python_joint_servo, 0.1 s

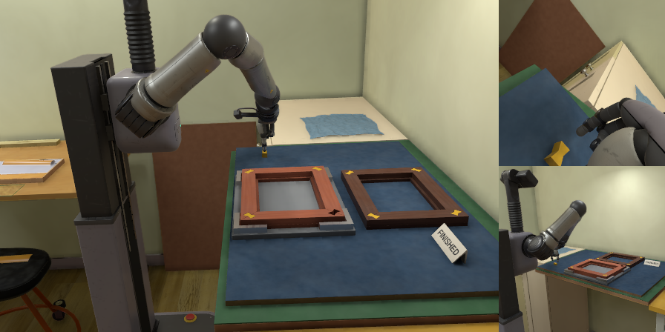R joints 133 18 45 119 -27 -17 -44, 367 88 51, 0 -1 -100, 3 100 -1, 27, tips 13 12 105, 13 67 106, 5 37 62, -8 34 55. Torso joints 759. Base. Camera 338 -1190 493, -1 93 -37, 100 0 -4
arm.servo_j([2.322, 0.311, 0.782, 2.071, -0.467, -0.302, -0.764])
arm.gripper.move(0.027)
arm.move_thumb(0.013, 0.012, 0.105)
arm.move_index(0.013, 0.067, 0.106)
arm.move_middle(0.005, 0.037, 0.062)
arm.move_ring(-0.008, 0.034, 0.055)
torso.move(0.759)
base.move(0.000, 0.000, 0.000)

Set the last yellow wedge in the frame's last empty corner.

arm.servo_j([2.323, 0.301, 0.777, 2.077, -0.467, -0.281, -0.757])
arm.move_thumb(0.012, 0.013, 0.104)
